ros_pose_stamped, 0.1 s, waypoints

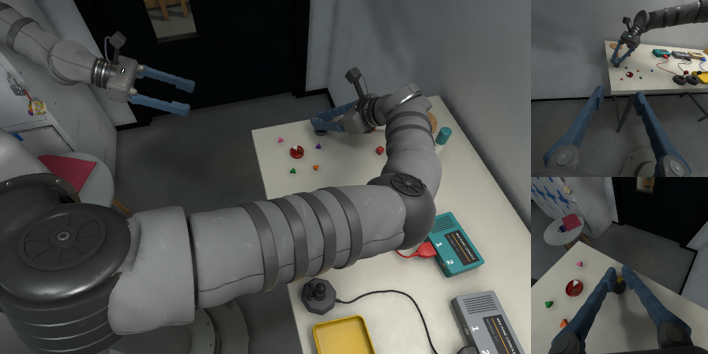R 640 -208 28, 8 76 -64, 99 -11 0, 11. L 454 56 144, 46 -79 -41, -87 -50 0, 60. Camera 57 -454 727, 44 33 -84, 53 -84 -5
right_pose: {position: {x: 0.6400, y: -0.2081, z: 0.0283}, orientation: {x: -0.676, y: -0.604, z: -0.314, w: 0.282}}
right_gripper: {position: 0.0107}
left_pose: {position: {x: 0.4541, y: 0.0561, z: 0.1444}, orientation: {x: 0.727, y: -0.419, z: 0.471, w: 0.272}}
left_gripper: {position: 0.0600}

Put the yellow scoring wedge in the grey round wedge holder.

right_pose: {position: {x: 0.6399, y: -0.2079, z: 0.0281}, orientation: {x: -0.676, y: -0.605, z: -0.314, w: 0.282}}
right_gripper: {position: 0.0158}
left_pose: {position: {x: 0.4548, y: 0.0557, z: 0.1445}, orientation: {x: 0.724, y: -0.421, z: 0.473, w: 0.274}}
